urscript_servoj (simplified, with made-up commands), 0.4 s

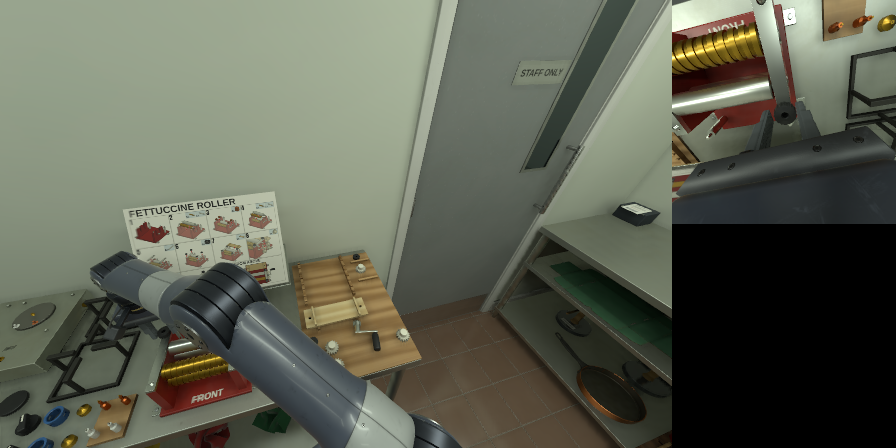R joints -49 62 38 0 80 -137, 474 482 146, 0 0 -100, -11 99 0, 35. Torso joints 568. Base. Camera 26 134 748, 78 -20 -59, -25 -97 0
servoj([-0.8609, 1.0864, 0.6615, -0.0007, 1.3939, -2.3873])
rq_move(174)
set_torso([0.568])
set_base([0.000, 0.000, 0.0000])

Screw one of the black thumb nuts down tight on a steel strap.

servoj([-0.8621, 1.0882, 0.6579, -0.0016, 1.3979, -2.8064])
rq_move(218)
set_base([0.000, 0.000, -0.0004])
